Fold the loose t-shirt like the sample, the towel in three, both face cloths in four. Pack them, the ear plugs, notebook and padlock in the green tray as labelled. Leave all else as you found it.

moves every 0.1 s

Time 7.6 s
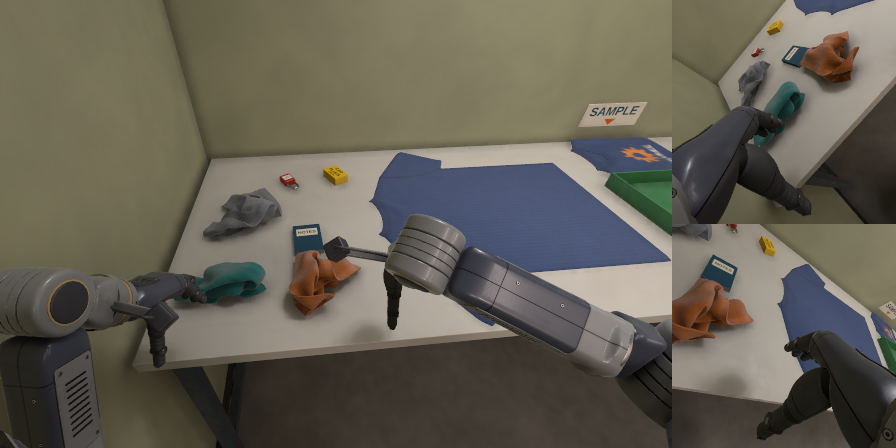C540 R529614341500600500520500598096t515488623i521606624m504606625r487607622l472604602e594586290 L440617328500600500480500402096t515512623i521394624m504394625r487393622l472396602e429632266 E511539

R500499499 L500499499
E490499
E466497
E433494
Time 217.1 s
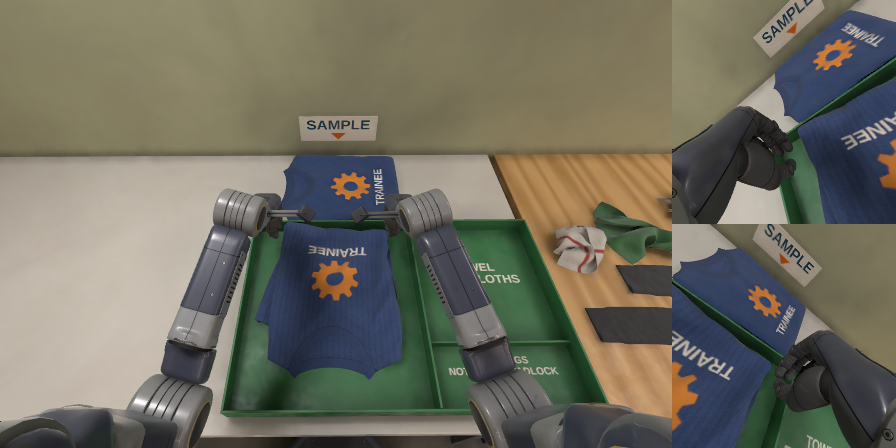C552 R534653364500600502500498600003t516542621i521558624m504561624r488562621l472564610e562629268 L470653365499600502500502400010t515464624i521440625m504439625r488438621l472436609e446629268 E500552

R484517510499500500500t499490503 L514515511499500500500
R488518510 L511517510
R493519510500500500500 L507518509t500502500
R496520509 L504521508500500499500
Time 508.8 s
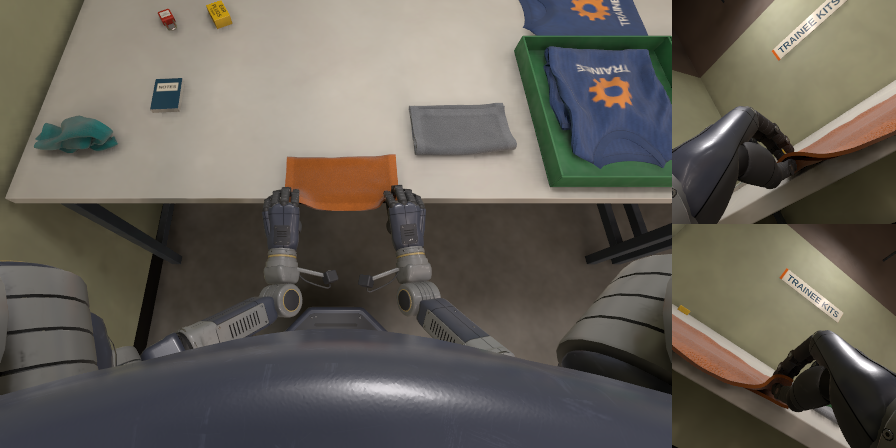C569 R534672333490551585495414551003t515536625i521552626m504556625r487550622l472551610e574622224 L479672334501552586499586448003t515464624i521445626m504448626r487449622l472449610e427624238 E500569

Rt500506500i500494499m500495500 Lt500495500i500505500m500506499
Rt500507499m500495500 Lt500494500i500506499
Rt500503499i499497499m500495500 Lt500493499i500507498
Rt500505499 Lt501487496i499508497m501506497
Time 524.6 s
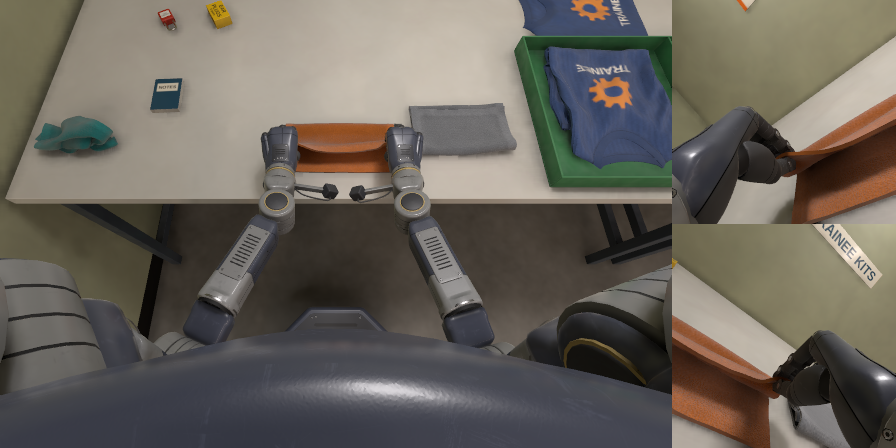C569 R536665366501577564501436577000t515540625i521552626m504551625r487547621l472549609e558628240 L478665367498577564502564423000t515462625i520448626m502452626r487453622l472451610e447629243 E500569

hold
L500500499
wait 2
R499501497 L500501498
R499503495 L500503496501500500500
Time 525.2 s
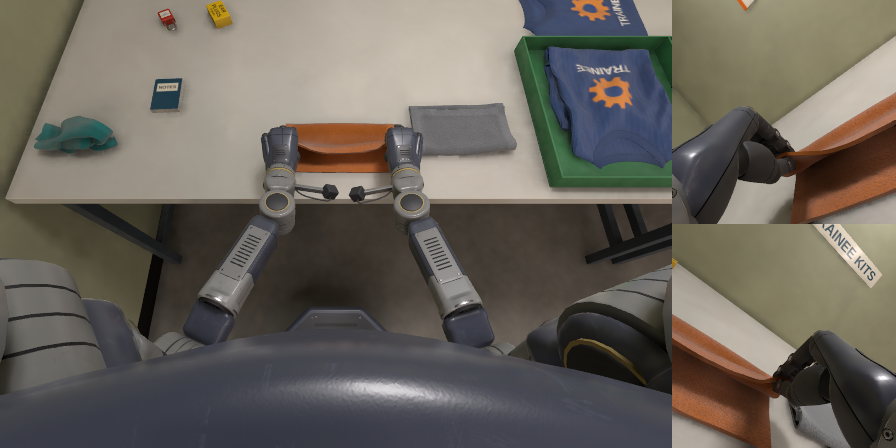C569 R536665366501577564501436577000t515540625i521552626m504551625r487547621l472549609e558628239 L478665366498577564502564423000t515462625i520448626m502452626r487453622l472451610e447629243 E500569

R500506493 L501505493
R500507492501500500500 L501507492
R500507492 L500508491
R500507492 L500507491500501500500
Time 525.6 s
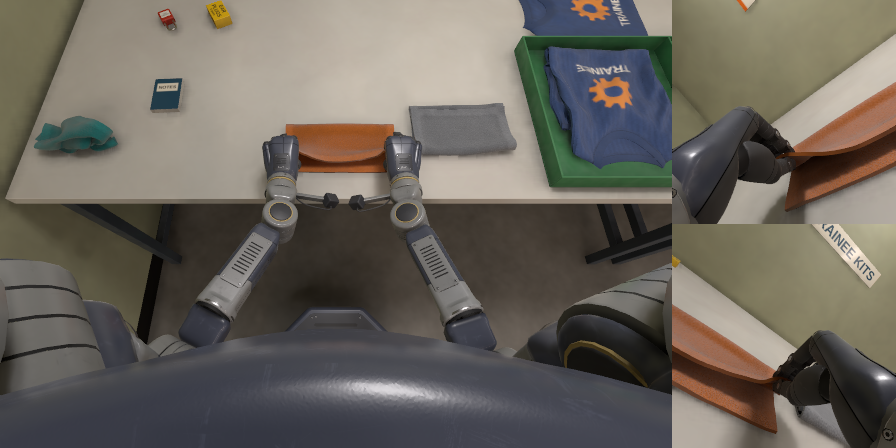C569 R536668363501576565501435576000t515540625i521552626m504551625r487547621l472549609e558628238 L478668363498577564502564424000t515462625i520448626m502452626r487453622l472451610e445628242 E500569

R500508491 L500507492
R500507491 L499507492
R500506493 L500506493
R500504495 L501504494
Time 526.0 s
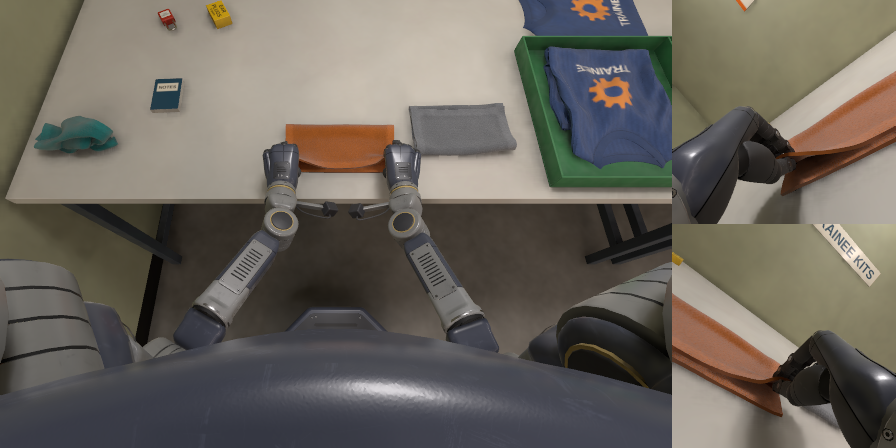C569 R535671360501576565501435576000t515540625i521552626m504551625r487547621l472549609e559628236 L478671360499576564502564424000t515462625i520448626m502452626r487453622l472451610e442628241 E500569

R500502497
hold
L499500499
hold
Rt503530486 Lt504468485
Rt502522491i499487495m500496498r500503501l500503501 Lt503476490i500513495m502504497r500497500l500497500
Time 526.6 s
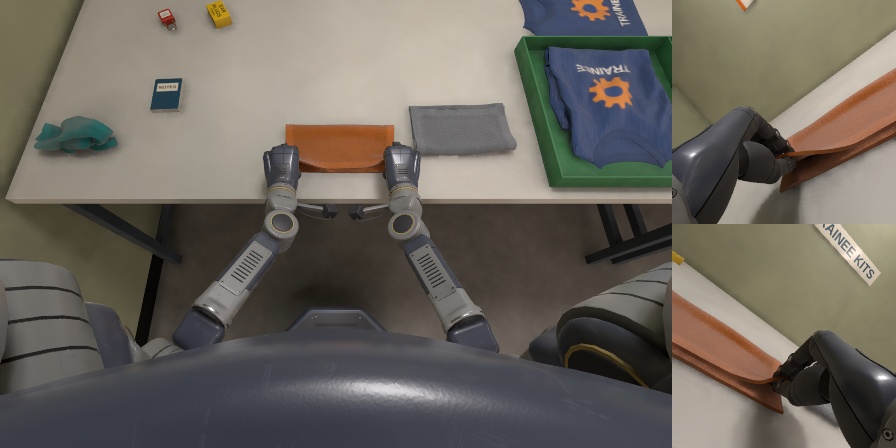C569 R535672359501576565501435576000t515540625i521552626m504551625r487547621l472549609e560628236 L478672360499577564502564423000t515462625i520448626m502452626r487453622l472451610e442628241 E500569

Rt501506496i500499498m500503499r500509501l500507501 Lt501491496i501502498m502495499r500492500l498489501
Rt500495499i500507500m500508500r500511500l502508500 Lt500502499i500494499m501489500r500491500l500490500
Rt500494500i500510500m500508500l500509500 Lt500504499i499492499m501490499r500492500
Rt500493501i500506499m500507501r500505500l500506500 Lt500506500m501492500r500494500l501495499
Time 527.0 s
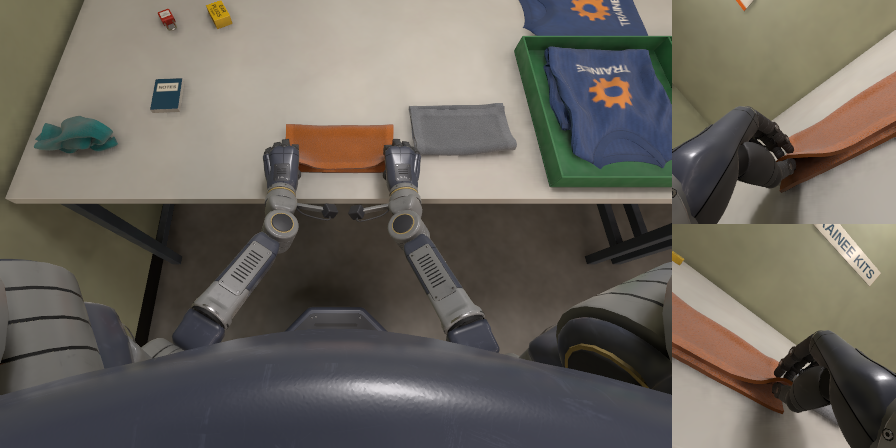C569 R535672359501576565501435576009t515536624i521560626m504559625r487558621l473559609e560628236 L478672360499577564502564423008t515464624i521441625m504441625r487443622l472441610e442628241 E500569

Rt500496500i500502499m500502500 Lt500503500m501498500
Rt500499500l500502500 Li500500501l500498500
Rt500496500i500503500m500503500r500505500l500505500 Lt500505500i500496500m500496500r500494500l500494500
Ri500504500m500504500r500506500l500506500 Ll500495500
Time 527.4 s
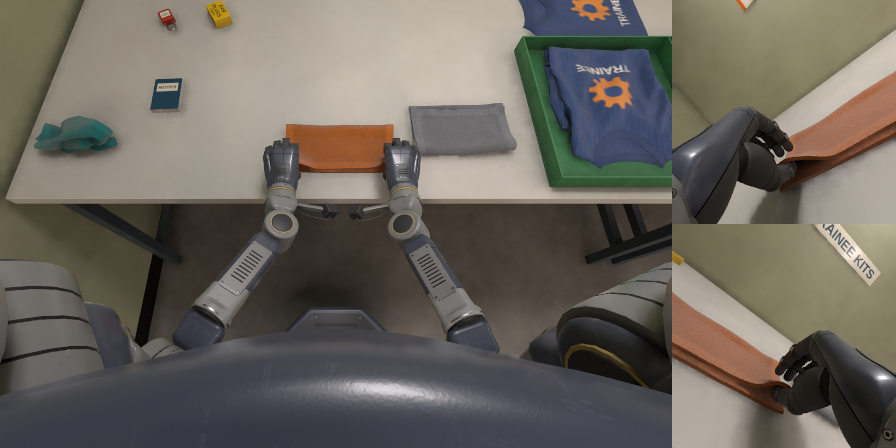C569 R535672359501576565501435576015t515532624i521562625m504562625r487562622l472564609e560628236 L478672360499577564502564423016t515468624i521438626m504438625r487438622l472435609e442628241 E500569

Rl500504500
Rr500502500
Rt500496500i500503500m500504500r500503500l500503500 Lt500503500i500497500m500497500r500497500l500497500
Lr500497500
hold
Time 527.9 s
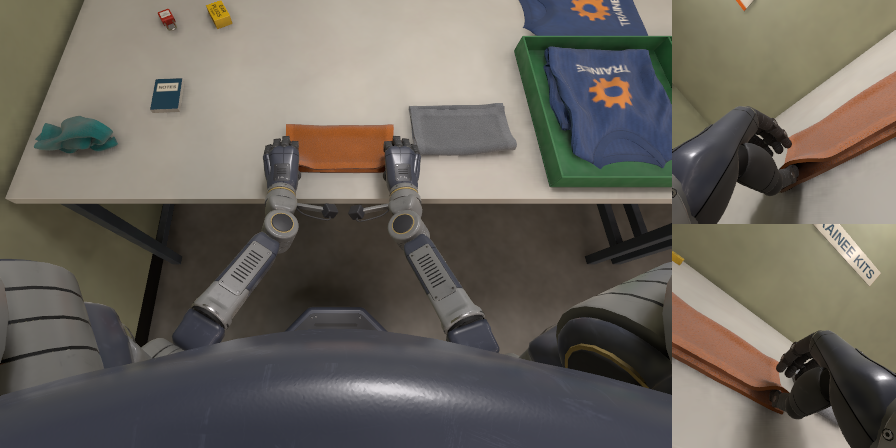C569 R535672359501576565501435576026t515526624i521567625m504567625r487568622l472569609e560628236 L478672360499577564502564423025t515473624i521433625m504433625r487432622l472431609e442628241 E500569

hold
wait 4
R501498496i500501500r500501500l500501500 L500498496t500501500i500499500m500499500r500499500l500499500
R501497492t500498500i500502500m500502500r500502500l500502500 L500497492t500502500i500498500m500498500r500498500l500498500
R501496488 L500495488
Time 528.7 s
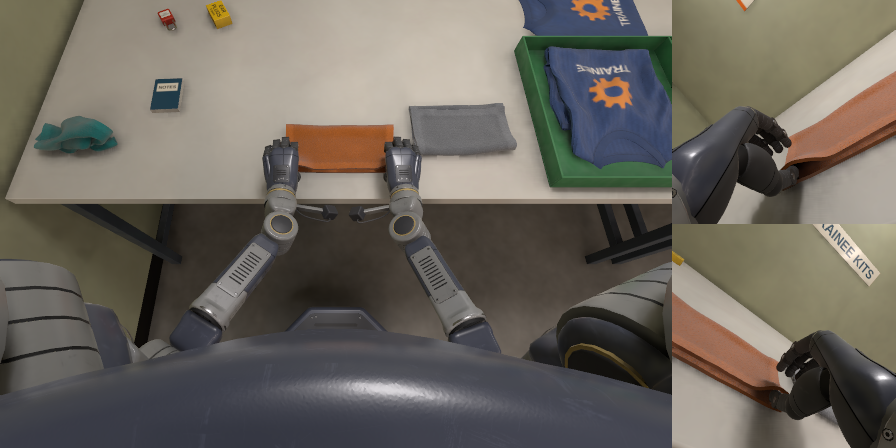C569 R536671358501576565501435576027t515526624i521568625m504568625r487569622l472570609e560627234 L478671358499577564502564423027t515474624i521432625m504432625r487431622l472430609e440628240 E500569

R501494485500499500500t500497500i500503500m500503500r500502500l500503500 L499494486t500503500i500497500m500498500r500498500l500497500
R502492485r500502500 L498493486500499500500i500498500m500498500
R502492486t501497500i500503500m500503500r500503500l500503500e507496488 L498492487t500504500i500497500m500497500r500497500l500497500e485496497
R503492488499500500500e507496489 L498491488
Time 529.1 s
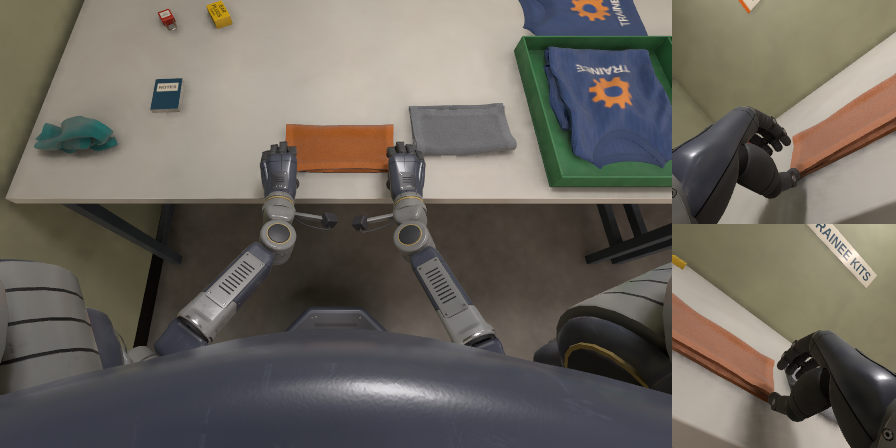C569 R536668352500576565500435576033t515523624i521571625m504571625r487571622l472573609e563626228 L477668353498577564502564423033t515477624i521429625m504429625r487429622l472427609e434626238 E500569

R504491489t500496500i500504500m500503500r500504500l500504500 L497491489499499500500t500504500i500496500m500496500r500496500l500496500
R505490489499500500500t500497500 L495490489
R505489489499500500500t500496500i500504500m500503500r500504500l500504500 L495489489499499500500t501503500i500496500m500496500r500496500l500496500
R506488490499500500500 L494489490i500498500
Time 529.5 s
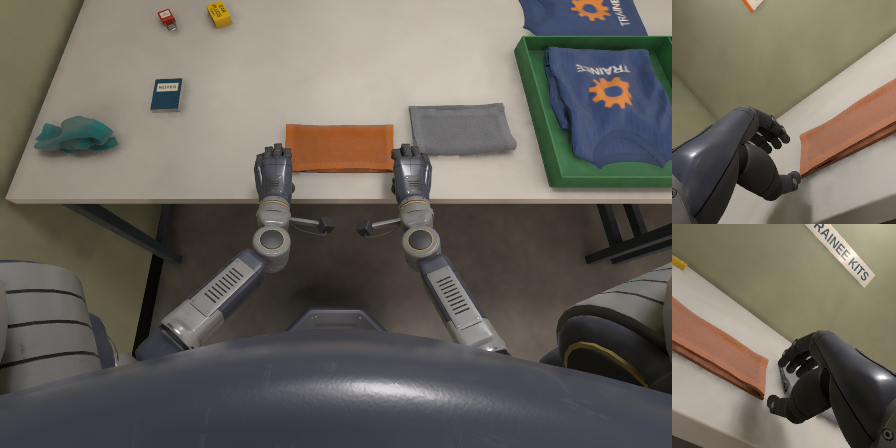C569 R538664347500578563500437578041t515519624i521575625m504574625r487576622l472578610e564624223 L475664348497578563503563423041t515481624i521425625m504425625r487425622l472422609e429625236 E500569

R507488491t500496500i500503500m500504500r500503500l500503500 L493488491499499500500t500504500i500497500m500497500r500496500l500497500
R507487492499500500500 L492487491
R508487493t500497500i500503500m500503500r500503500l500503500 L492487492499499500500t500503500i500497500m500497500l500497500
R506489494 L493489494m500498500r500499500
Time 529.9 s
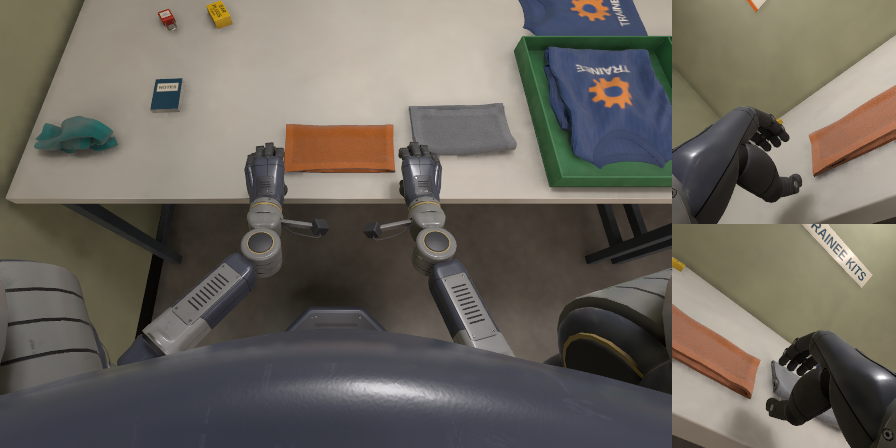C569 R542659344500579562500438579048t515515624i521578625m504578625r487579622l472581610e563622218 L472659345497579562505562422048t515485624i521422625m504422625r487421622l472419609e424622233 E500569

R505491496 L495492496
R503495497 L498495498
hold
L500500499
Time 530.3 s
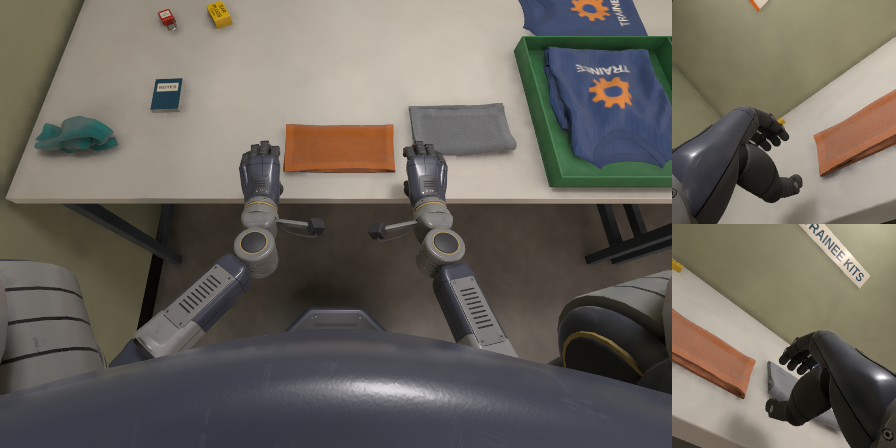C569 R543657343500578562500438578050t515515624i521579625m504579625r487580622l472582610e563621216 L470657344497579562505562422050t515485624i521421625m504420625r487421622l472418609e423622232 E500569

hold
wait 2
R500500500
R501500500499500500500
hold
